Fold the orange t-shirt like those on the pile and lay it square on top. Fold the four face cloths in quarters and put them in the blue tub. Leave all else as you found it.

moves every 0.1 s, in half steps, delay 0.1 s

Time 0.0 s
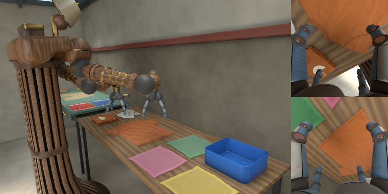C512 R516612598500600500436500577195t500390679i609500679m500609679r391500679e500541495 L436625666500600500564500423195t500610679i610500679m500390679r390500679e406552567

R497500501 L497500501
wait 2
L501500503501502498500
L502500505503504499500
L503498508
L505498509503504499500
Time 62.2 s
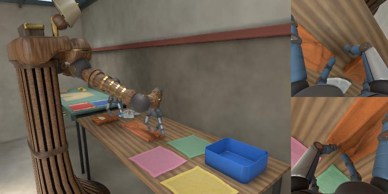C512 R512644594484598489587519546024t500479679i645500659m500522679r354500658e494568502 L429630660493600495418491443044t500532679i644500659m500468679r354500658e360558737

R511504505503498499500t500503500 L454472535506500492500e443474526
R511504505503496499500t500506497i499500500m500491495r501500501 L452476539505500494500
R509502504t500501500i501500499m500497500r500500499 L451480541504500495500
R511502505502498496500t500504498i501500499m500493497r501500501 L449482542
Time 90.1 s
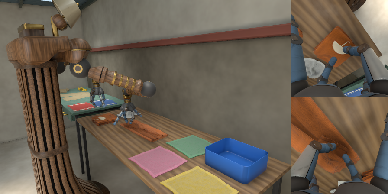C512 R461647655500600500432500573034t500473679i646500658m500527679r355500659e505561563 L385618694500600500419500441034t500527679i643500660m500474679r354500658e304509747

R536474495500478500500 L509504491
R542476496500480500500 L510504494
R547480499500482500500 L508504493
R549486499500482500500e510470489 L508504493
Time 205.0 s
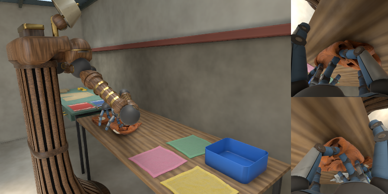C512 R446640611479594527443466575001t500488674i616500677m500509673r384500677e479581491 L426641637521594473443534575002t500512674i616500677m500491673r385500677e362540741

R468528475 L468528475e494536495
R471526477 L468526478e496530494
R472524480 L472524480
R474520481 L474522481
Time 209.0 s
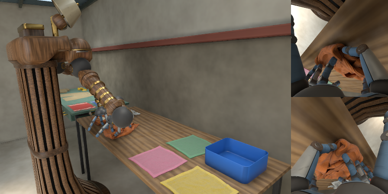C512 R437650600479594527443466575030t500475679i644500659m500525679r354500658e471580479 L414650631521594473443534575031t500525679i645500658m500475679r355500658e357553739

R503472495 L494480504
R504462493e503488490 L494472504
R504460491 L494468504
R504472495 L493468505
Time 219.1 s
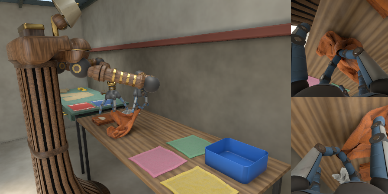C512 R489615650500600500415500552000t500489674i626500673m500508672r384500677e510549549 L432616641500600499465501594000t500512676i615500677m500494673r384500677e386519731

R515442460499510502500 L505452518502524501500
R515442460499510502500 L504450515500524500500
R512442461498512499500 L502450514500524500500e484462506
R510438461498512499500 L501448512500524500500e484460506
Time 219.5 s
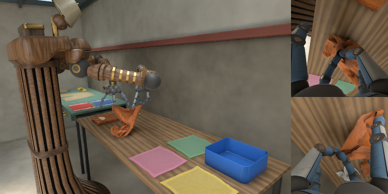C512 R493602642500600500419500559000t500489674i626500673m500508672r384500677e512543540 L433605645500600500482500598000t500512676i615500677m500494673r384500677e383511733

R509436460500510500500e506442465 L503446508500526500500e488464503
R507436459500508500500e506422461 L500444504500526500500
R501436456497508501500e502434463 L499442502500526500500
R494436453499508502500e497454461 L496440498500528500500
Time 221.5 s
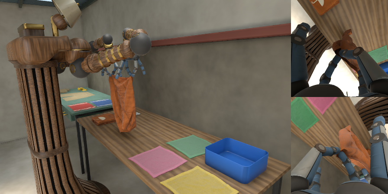C512 R476537592504600503435500576000t500489674i626500673m500508672r384500677e496489492 L430540641503600502568496573000t500512676i615500677m499494673r384500677e376480729

R467468471503500499500 L473460478504510497500
R470472474e478484476 L475464479504510497500
R472474475501500498500 L476468481503510499500
R475476479 L477470482501508498500
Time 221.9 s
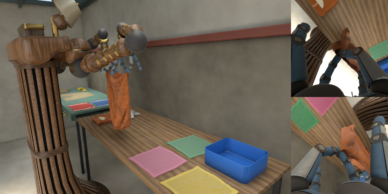C512 R470530586506600505435500576000t500489674i626500673m500508672r384500677e491486485 L425531637506600505573493568000t500512676i615500677m499494673r384500677e376474726

R477482482 L480476486501506498500
R486490491500500500500 L488486492
R495498497
hold
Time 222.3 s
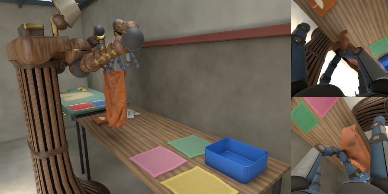C512 R466526582507600505435500576000t500489674i626500673m500508672r384500677e488484482 L422526634507600505576491564000t500512676i615500677m499494673r384500677e376471724

hold
R496500500
hold
R496500500
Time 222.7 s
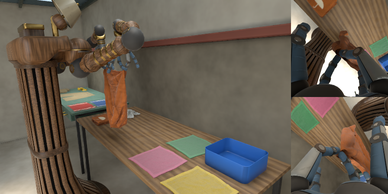C512 R466526582507600505435500576000t500489674i626500673m500508672r384500677e488485482 L422526634507600505576491564000t500512676i615500677m499494673r384500677e376471724

R495500502 L496500500
hold
R496500500
hold
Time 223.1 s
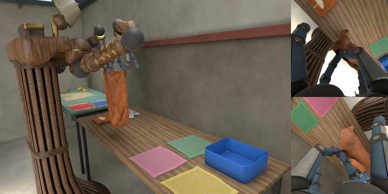C512 R466526582507600505435500576000t500489674i626500673m500508672r384500677e489484483 L422526634507600505576491564000t500512676i615500677m499494673r384500677e376471724

hold
hold
hold
hold
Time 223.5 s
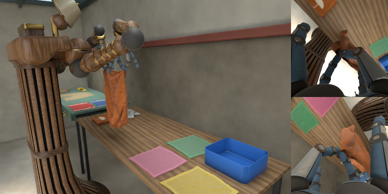C512 R466526582507600505435500576000t500489674i626500673m500508672r384500677e488484483 L422526634507600505576491564000t500512676i615500677m499494673r384500677e376471724

hold
hold
hold
hold
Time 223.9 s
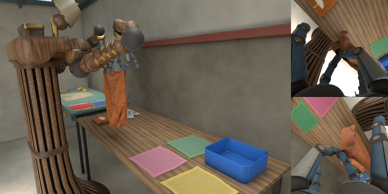C512 R466526582507600505435500576000t500489674i626500673m500508672r384500677e488484483 L422526634507600505576491564000t500512676i615500677m499494673r384500677e376471724

hold
hold
hold
hold
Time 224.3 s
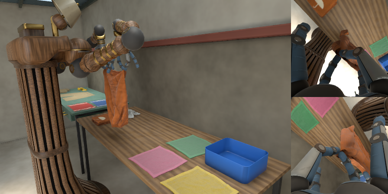C512 R466526582507600505435500576000t500489674i626500673m500508672r384500677e488484483 L422526634507600505576491564000t500512676i615500677m499494673r384500677e376471724

hold
hold
hold
hold
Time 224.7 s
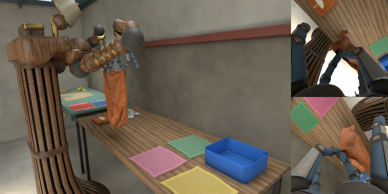C512 R466526582507600505435500576000t500489674i626500673m500508672r384500677e488484483 L422526634507600505576491564000t500512676i615500677m499494673r384500677e376471724

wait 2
L496502500
R492506507 L490506506e490500506
R486510515499500502500 L485512517499500502500e481508515
R480514523 L481516524
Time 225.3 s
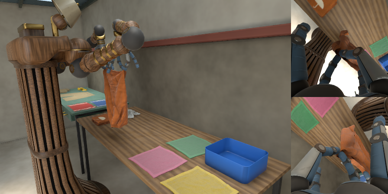C512 R465526583507600505435500576000t500489674i626500673m500508672r384500677e489484483 L422526634507600505576491564000t500512676i615500677m499494673r384500677e375471724

R480518528496500503500 L481518526496500503500
R480520528 L480520528
R480524528498500504500 L479524530498500504500
R480526528498500504500e516488537 L481526531498500504500e472526526
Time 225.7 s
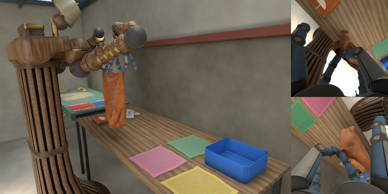C512 R462530588505600503436501576000t500489674i626500673m500508672r384500677e492481490 L418530640505600503576494564000t500512676i615500677m500494673r384500677e370476730

R482530529498500504500e515488538 L482530529498500504500e470528525
R482532531498500504500e518494540 L483534530498500504500e473532524
R483536530498500504500e520500541 L485536531498500504500e474538525
R487538527498500504500e519504538 L487540527498500504500e477538524
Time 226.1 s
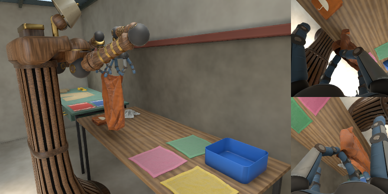C512 R458536595502600501436501576000t500489674i626500673m500508672r384500677e496479499 L414536646502600502576497565000t500512676i615500677m499494673r384500677e364482735

R490542524e518508536 L490544524498500504500e479536521
R493548523e519512534 L493548523e480538519
R496554522e520516532 L495552524e478540518
R498556523e518520531 L498556523e480540517
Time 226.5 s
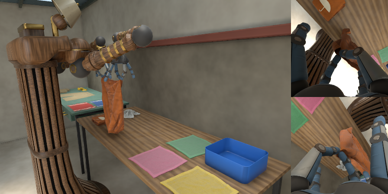C512 R456546601500600499436501576000t500489674i626500673m500508672r384500677e500480507 L412546652500600500576500565000t500512676i615500677m499494673r384500677e360491740

R500556522e517522528 L501558521e484540514
R506554516500500500500e515524523 L506556516e491538514
R512550508e514526509 L511550510e499532506
R521544494e506530487 L521544494e521524499
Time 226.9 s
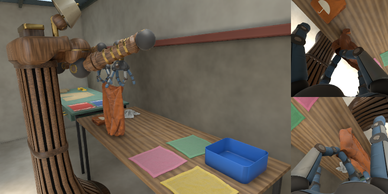C512 R457558605500600499435501576000t500489674i626500673m500508672r384500677e504485514 L413558657500600500576500565000t500512676i615500677m499494673r384500677e357499743

R531542482e499534466 L531542482e538520494
R540538473e494534453 L541538471e551516487
R544536468e489534446 L545536466e557516483
R546534469e487532445 L546534469e556516481
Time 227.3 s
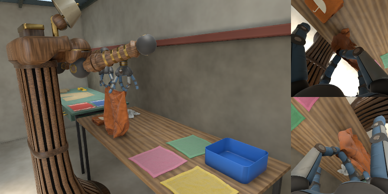C512 R463567603500600499435500576000t500489674i626500673m500508672r384500677e504492508 L420567654500600500576500565000t500512676i615500677m499494673r384500677e364504741

R545534471e486530451 L544532473e552516481
R541532475e488526461 L541530475e545516482
R539530479e489522468 L539530479e540518482
R539528483 L537530483e531516486
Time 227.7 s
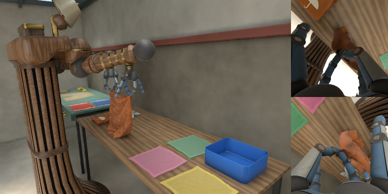C512 R474575597500600500435500576000t500489674i627500673m500508672r384500677e501499497 L430574648499600500576500565000t500512676i615500677m499494673r384500677e376507736

R538526485 L538528485e528516487
R536524486 L536526486e530516484
R535522488 L535522488e528514485
R532522489 L533522487e525512485
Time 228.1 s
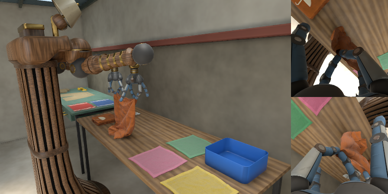C512 R483581593500600500435500576000t500489674i627500673m500508672r384500677e499503491 L439581645499600500576500565000t500512676i615500677m499494673r384500677e384511732

R529518490 L532520489e522512486
R529516492 L527518491e520512487
R526514493 L525514494e517510488
R521514493 L521512494e513506491
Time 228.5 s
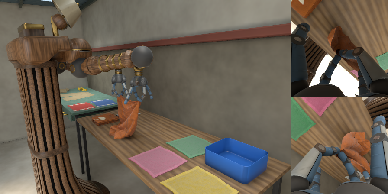C512 R490585591500600500435500576000t500489674i627500673m500508672r384500677e498506488 L447585642499600500576500565000t500512676i615500677m499494673r384500677e389513729

R518510495 L518510495
R508506497 L509506495
hold
hold
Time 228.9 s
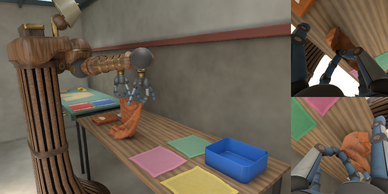C512 R495587590500600500435500576000t500489674i627500673m500508672r384500677e497508487 L451587641500600500576500565000t500512676i615500677m499494673r384500677e392514727

R497498501
L497500501498500499500
hold
hold
